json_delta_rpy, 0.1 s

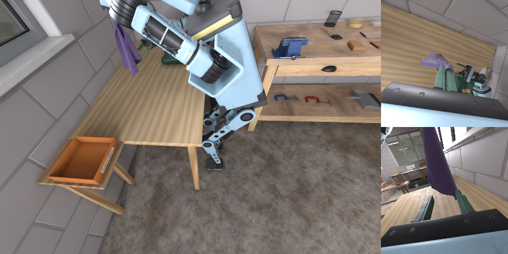R 549 -249 996, 20 98 -7, 98 -20 0, 53. L 569 -64 1235, 33 -26 -91, 0 -96 27, 2. Base. Camera 49 820 1481, 14 -62 -77, -99 -12 -8

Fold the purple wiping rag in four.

{"left": {"position": {"x": 0.2, "y": 0.7, "z": -0.2}, "rotation": {"roll": -2.3, "pitch": 1.9, "yaw": 5.9}, "grip": 0.00}}
